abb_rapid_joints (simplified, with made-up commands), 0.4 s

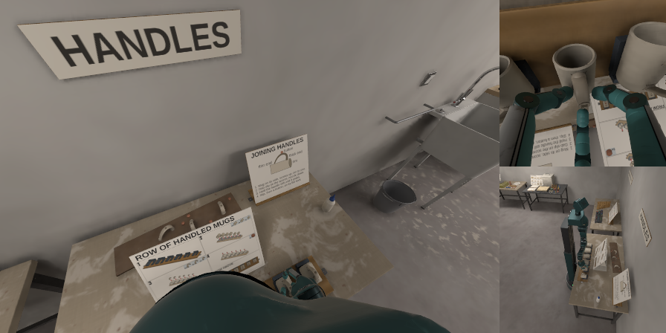R joints 91 -18 128 3 -87 -140, 147 -206 97, 45 16 -88, 48 79 39, 31, tips 0 -24 152, 20 12 152, -21 12 153. Torso joints 793. Base. Head -24 48. Camera 102 -32 866, 61 -27 -74, -41 -91 0
MoveAbsJ [91.1,-18.0,127.7,2.6,-87.0,-140.0], v10, fine, tool0;
g_MoveTo 31.2;
Set_thumb [0.0,-24.3,152.4];
Set_index [20.3,11.7,152.4];
Set_middle [-20.8,12.0,152.5];
Set_torso [793.1];
Set_base [0.0,0.0,0.0];
Set_head [-24.0,48.1];

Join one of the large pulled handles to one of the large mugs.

MoveAbsJ [91.2,-16.4,133.4,2.7,-94.3,-139.7], v80, fine, tool0;
g_MoveTo 30.9;
Set_thumb [0.0,-23.9,152.4];
Set_index [19.8,11.6,152.1];
Set_middle [-21.5,12.3,152.2];
